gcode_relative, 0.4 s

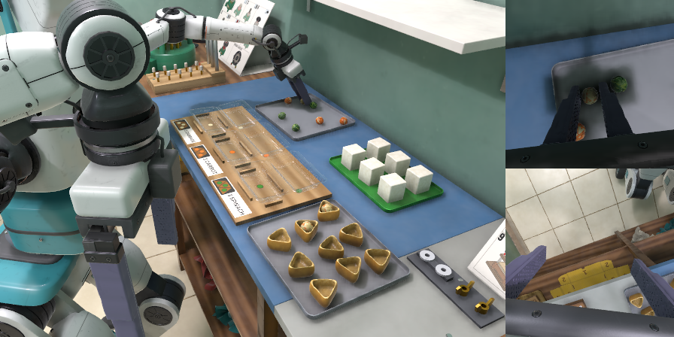R 342 -376 262, 0 0 -100, 0 100 0, 128. L 543 657 24, 44 24 -87, 49 -87 0, 28. Base. Camera 485 -688 616, -8 83 -55, 100 8 -1

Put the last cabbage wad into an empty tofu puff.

T2 G91 G1 X-0.3 Y0.0 Z-0.2 A0.0 B0.0 C0.0 S22.2
